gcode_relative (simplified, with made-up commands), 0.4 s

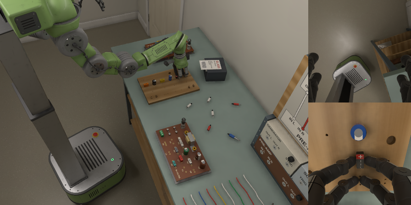R 627 -227 32, 11 -3 -99, 27 96 0, 11, tips 19 -12 147, 18 15 147, -18 7 147, -18 -9 147. L 441 447 190, 0 0 -100, 80 -60 0, 126, tips 18 74 147, 18 -74 147, -18 -74 147, -18 74 147. Base. Camera -131 -1034 1124, 37 52 -77, 81 -58 -1

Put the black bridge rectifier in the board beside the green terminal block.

T1 G91 G1 X0.0 Y0.0 Z0.0 A0.0 B0.0 C0.0 S0.0
T1 M100 (thumb) -0.4 11.2 -4.0
T1 M100 (index) 0.0 -14.8 -4.9
T1 M100 (middle) 0.0 -12.9 -6.6
T1 M100 (ring) 0.0 12.1 -6.0
